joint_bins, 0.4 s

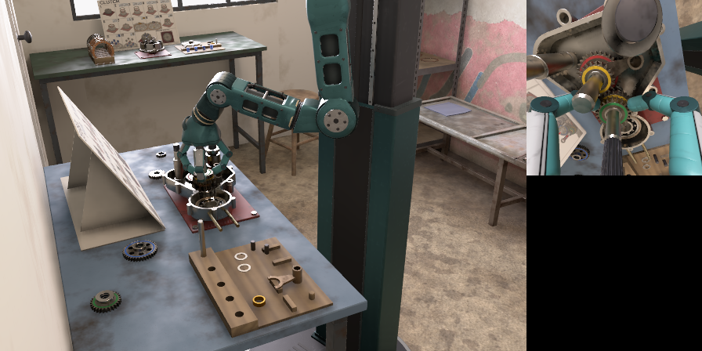R joints 55 -15 123 -12 -70 -160, 223 -235 874, 2 1 -100, -27 96 0, 43, tips 0 -30 137, 25 15 137, -26 15 137. Torso joints 761. Base. Camera 933 766 1451, -61 -67 -43, -73 68 -3

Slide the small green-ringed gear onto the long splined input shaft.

128 130 132 129 123 127 84 128 122 130 133 133 130 122 133 131 128 128 128 128
